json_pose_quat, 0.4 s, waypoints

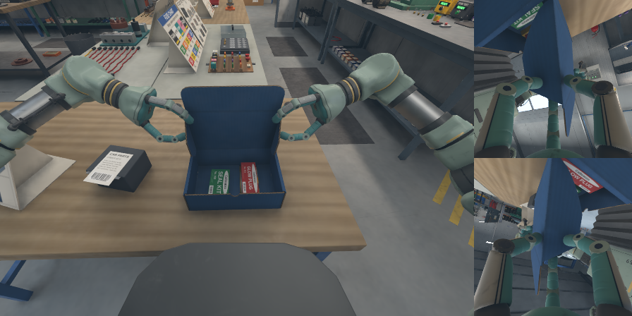R 496 -103 202, -19 89 -40, -98 -14 14, 39, tips 0 -28 147, 21 16 146, -24 13 146. L 492 124 201, -16 -90 -40, 98 -10 -15, 39, tips 0 28 147, 20 -16 146, -24 -14 146. Base. Head 0 46. Camera 106 0 489, 69 0 -72, 0 -100 0
{"right": {"position": [0.496, -0.103, 0.202], "rotation": [0.310, -0.608, 0.576, 0.450], "gripper": 0.039, "thumb": [0.000, -0.028, 0.147], "index": [0.021, 0.016, 0.146], "middle": [-0.024, 0.013, 0.146]}, "left": {"position": [0.492, 0.124, 0.201], "rotation": [0.316, 0.595, 0.590, -0.446], "gripper": 0.039, "thumb": [0.000, 0.028, 0.147], "index": [0.020, -0.016, 0.146], "middle": [-0.024, -0.014, 0.146]}, "base": [0.000, 0.000, 0.000], "head": [0.001, 0.803]}

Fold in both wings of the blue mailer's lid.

{"right": {"position": [0.445, -0.104, 0.160], "rotation": [0.440, -0.694, 0.486, 0.299], "thumb": [0.000, -0.028, 0.146], "index": [0.023, 0.014, 0.147], "middle": [-0.024, 0.014, 0.146]}, "left": {"position": [0.441, 0.122, 0.159], "rotation": [0.443, 0.684, 0.501, -0.292], "gripper": 0.040, "thumb": [0.000, 0.028, 0.146], "index": [0.023, -0.015, 0.147]}}
